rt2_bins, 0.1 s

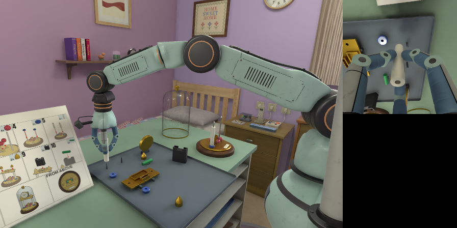R 595 328 952, 1 0 -100, 86 -51 0, 12, tips 0 -15 146, 10 5 146, -13 7 146. Base. Camera -67 681 1298, 66 -70 -27, -72 -69 3

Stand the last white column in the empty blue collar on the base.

0 123 113 136 128 128 128 255 128 128 128 128 128 128 128 128 128 128 128 128
